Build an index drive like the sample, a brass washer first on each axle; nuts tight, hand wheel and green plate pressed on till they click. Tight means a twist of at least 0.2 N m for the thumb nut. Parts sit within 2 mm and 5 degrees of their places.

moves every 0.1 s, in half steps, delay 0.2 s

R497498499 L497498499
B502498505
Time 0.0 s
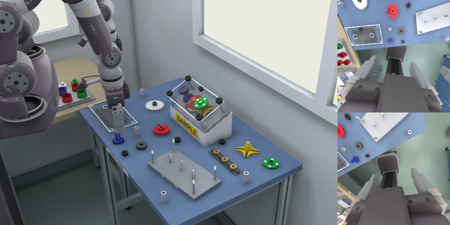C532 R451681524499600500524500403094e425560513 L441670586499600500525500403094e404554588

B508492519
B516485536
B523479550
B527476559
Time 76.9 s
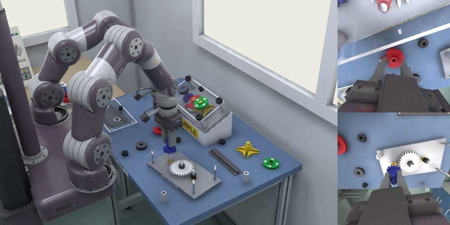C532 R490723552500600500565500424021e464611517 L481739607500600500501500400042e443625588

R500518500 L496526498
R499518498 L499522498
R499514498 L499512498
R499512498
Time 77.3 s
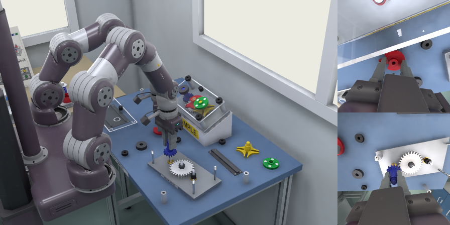C532 R490727552500600500564500423021e465613519 L480743607500600500501500400042e444628589

R499516498
R499520498
R499520498
R499520498
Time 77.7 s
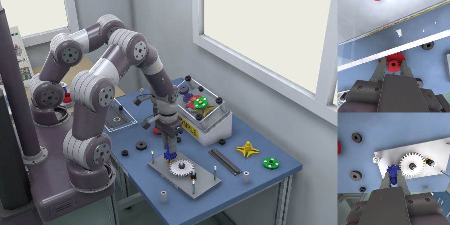C532 R490731552500600500564500423021e466615520 L480745607500600500501500400042e445629589

R499518498
R499514498
R499508498
hold
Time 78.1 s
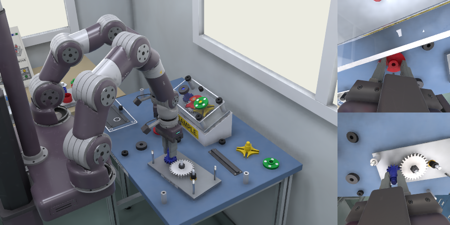C532 R490735552500600500564500423021e468618522 L480745607500600500501500400042e445629589

L499498498500500500460
L499500498500500500460
L499500498500500500473
hold
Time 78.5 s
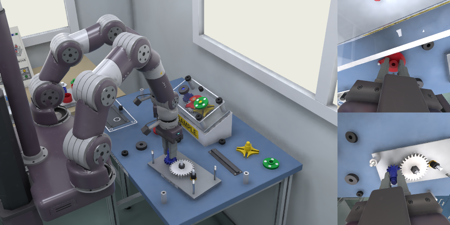C532 R490736552500600500564500423021e468619523 L480745607500600500501500400025e445629589

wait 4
R499500498500500500511
hold
hold
hold
R497490499 L499492498
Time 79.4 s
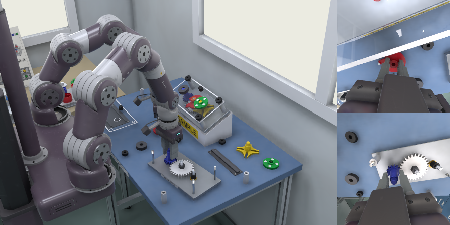C532 R490736552500600500564500423032e468619523 L480745607500600500501500400024e445629589

R497478499 L498480497
R501458497 L500464481500494500500
R503436491 L501452454500484500500
R513428472500502500500 L501448428500476500500
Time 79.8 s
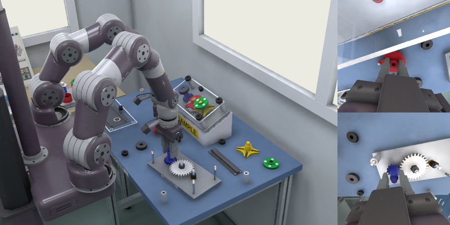C532 R490734552500600500564500423032e467618522 L480743607500600500501500400024e444628589

R526430449500504500500 L501448411498470501500
R538444430498506501500 L503450402498468501500
R543462419498506501500 L504454400498466501500
R546476413498506501500 L502456398497466499500
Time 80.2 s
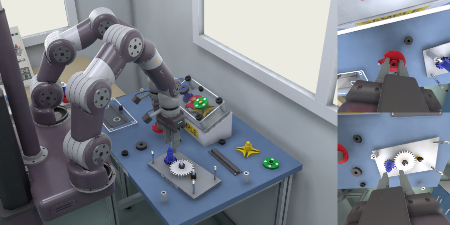C532 R493720546500600501563500422032e464609512 L481732593500600501518501402024e441619579

R548486409499506498500 L502458398497466499500
R549494408499506498500 L501458399498464501500
R549500408497506499500 L501458396498464501500
R549502410496506498500 L501460396496466501500
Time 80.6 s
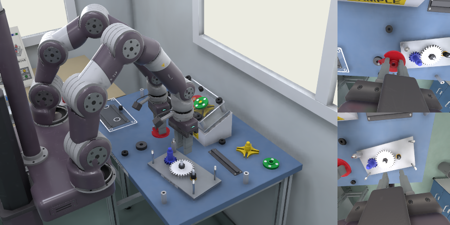C532 R504714528499600501559501420032e465604501 L482723571501600501543501410024e436612566

R549504410496506498500 L502460398496466501500
R548506409497506499503 L502460398498464501500
R547508407497506499500 L501462396498464501500
R546510413498506497500 L502464401497466499500
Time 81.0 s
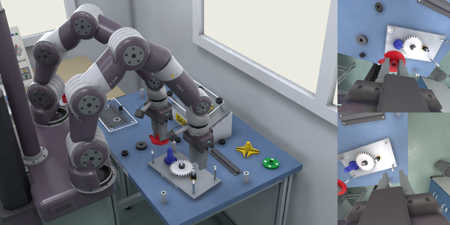C532 R515714508500600501556501417032e471605493 L483714549500600501566500424024e432609555

R540512423498506497500 L500466409497470499500
R530514440497504499500 L499472426497476499500
R518514462497502499500 L499480451498482501500
R508510483 L500488474498490501500
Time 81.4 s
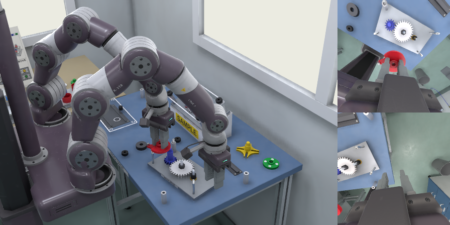C532 R525717489500600501552501415035e478608485 L484706527500600501583500444024e430608546

R501504494
hold
hold
L497498499
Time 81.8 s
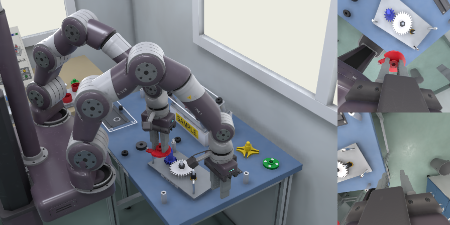C532 R528719484500600501551501414035e481610483 L484704520500600500587500451024e431609543

hold
hold
R496498505 L495498503
hold
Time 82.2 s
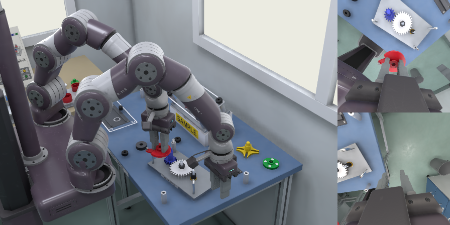C532 R528719484500600500551500414035e481610483 L484704520500600500587500451024e431609543

hold
hold
hold
B504502500
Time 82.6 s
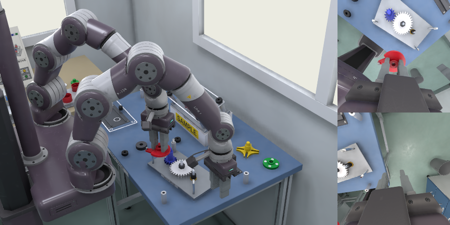C532 R527719485500600500551500414035e481610483 L484704520500600500587500451024e430608544

B515506500
B529512500
B540516500
R505500508 B544518499
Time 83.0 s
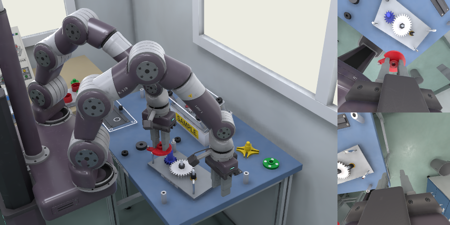C532 R529719487500600501551500414035e482610485 L486703523500600501587500451024e432608546

B541517499
B531513500
B516506500
L490496492
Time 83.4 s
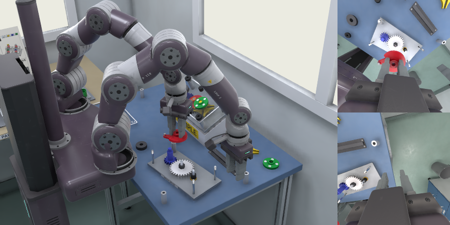C532 R543719505499600500551500414035e494610501 L499704541499600500587501451024e444608561

hold
hold
hold
hold
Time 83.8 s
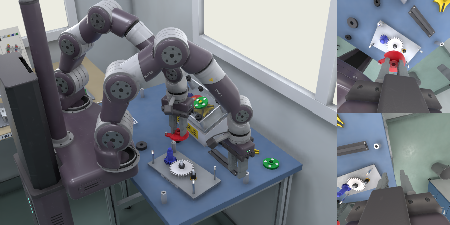C532 R543719505500600501551500414035e496610504 L499704540500600501587500451024e446608565

hold
hold
R502504511 L496506498500496500500
R512512526 L497516499500490500500
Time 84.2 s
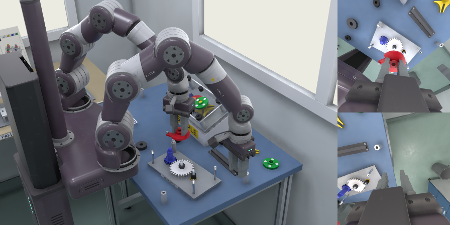C532 R544719506500600500551500414035e497610504 L500704542500600500587500451024e447608565

R525524546 L498532501500482500500
R532534563 L498546501500476500500
R533540565 L497556499499472498500
R528540558 L496560498499468498500
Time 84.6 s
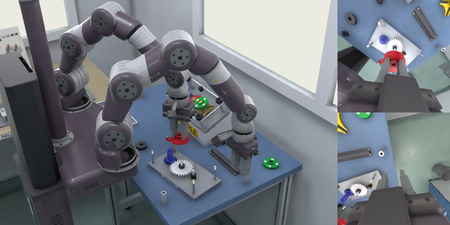C532 R548723513499600500551500414035e501613507 L500709541499600500592501460024e448610564

R519534540 L496554498499470498500
R509524521 L494546499500476500500
R503510508 L494532499500482500500
L496518498499490498500
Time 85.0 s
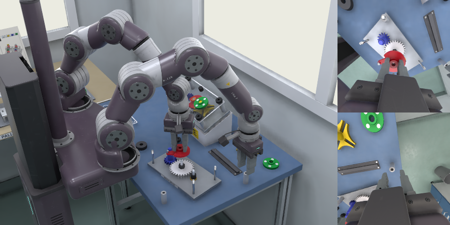C532 R554732523499600500551500414035e508622514 L500722541499600500598501481024e453616561

L497508499499496498500
hold
hold
hold
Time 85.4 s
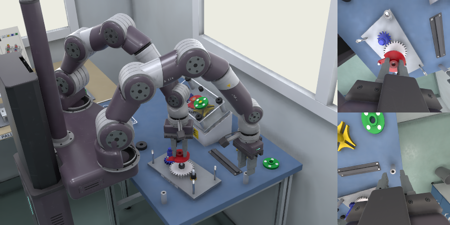C532 R554733524500600500551500414035e509623515 L499726540500600500599500488024e455619560

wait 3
R498506504 L502506503502500499500
R499516506 L506516506504500499500
R501524504 L504524507
R499528503 L501528502
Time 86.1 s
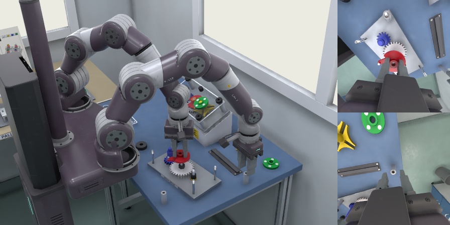C532 R554734524500600500551500414035e509623515 L500728541500600501599500488024e455619560

R498524504 L498522501
R497516502 L497514502
L497508502
R497500499 L498502501
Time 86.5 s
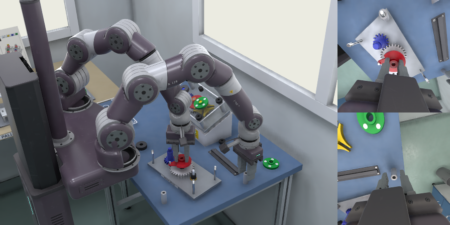C532 R554740525500600500551500414035e512627516 L501733541500600502599500488024e458623559

L498500501
L496500501
hold
L496500498
L498500497
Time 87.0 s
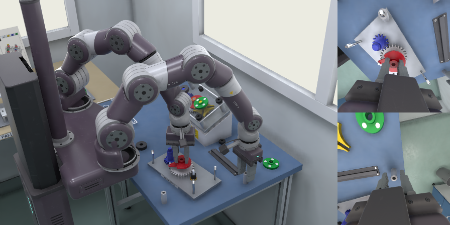C532 R554740525500600500551500414035e512628516 L501734541500600501599500488024e459624559

L499500498
L500502500
L498506501
L498508501
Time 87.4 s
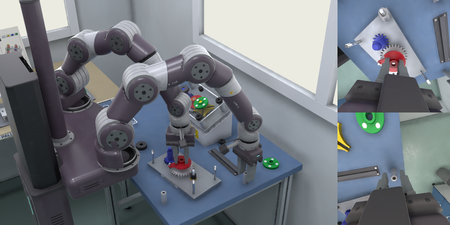C532 R554740525500600500551500414035e512628516 L501734541500600502599500488024e459624558

L498510501
L498508501
L498504501
hold
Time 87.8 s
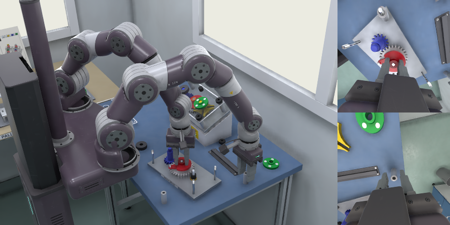C532 R554740525500600500551500414035e512628516 L501737541500600502599500488024e460625558

hold
R498498501500500500465
L497498499
hold
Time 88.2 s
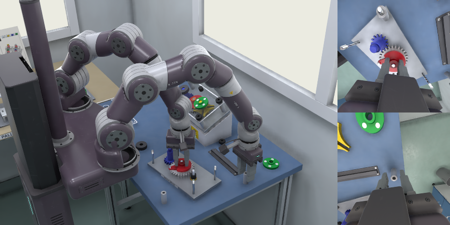C532 R554740525500600500551500414035e512628516 L501737541500600501599500488024e460626558

hold
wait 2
L498498501499500498511
hold
hold
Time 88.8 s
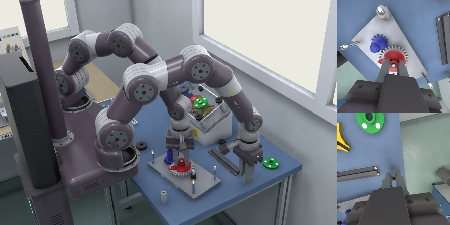C532 R554740525500600500551500414017e513628516 L501737541500600502599500488024e460626558

hold
R496490501 L496490501
R496478501 L496476501
R481460500500498500500 L493458512
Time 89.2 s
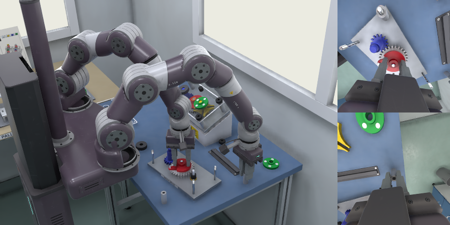C532 R554740525500600500551500414017e513628516 L501737541500600501599500488035e460626558

R456442502500492500500 L489438527500502500500
R436432504500488500500 L479438552498504501500
R421428504498486501500 L468454579498506501500
R420436505498486501500 L464474595497508502503
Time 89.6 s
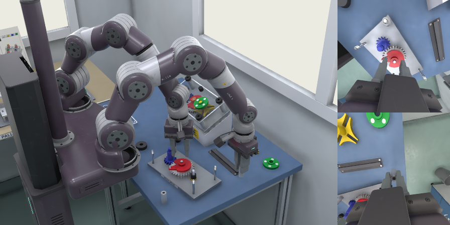C532 R548731525501600500554500416017e507621515 L499727545501600501599499487035e456619561

R424448504499486503500 L463490601497510502500
R439466502499490503500 L463504603498510501500
R461488502499494503500 L463510603498508501500
R478500500501496502500 L462514602497508502503
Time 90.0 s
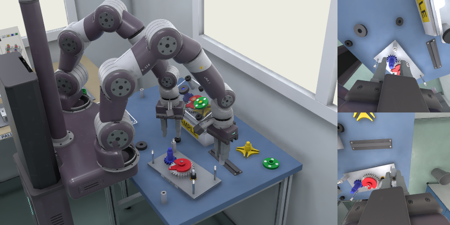C532 R532718526501600500563499422017e491608514 L492722566500600497598499480038e449611574

L462516602497510502500
L462516602498510501500
L462516602498508501500
L460516603499508503500
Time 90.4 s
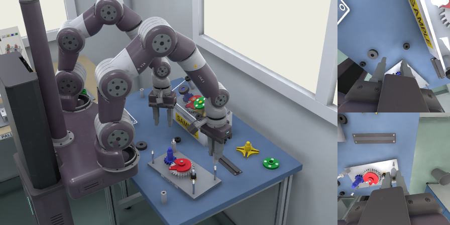C532 R528718526500600500564500423017e487606513 L483725588499600493596499474041e446609586

L460516603499510503500
L463516603498510501504
L468518605500512500500
L476518606501514502503
